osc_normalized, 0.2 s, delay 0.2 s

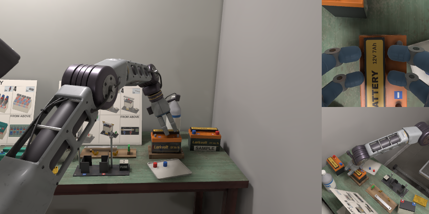R 721 667 97, 43 0 -90, 0 -100 0, 30, tips 18 -23 131, 18 22 131, -18 23 131, -18 -23 130. Camera 565 -302 454, 11 96 -25, 99 -10 4

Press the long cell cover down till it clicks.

[-0.001, -0.001, 0.060, 0.000, 0.000, 0.000, 0.50, 0.000, 0.000, 0.000, 0.000, 0.000, 0.000, 0.000, 0.000, 0.000, 0.000, 0.000, 0.000]
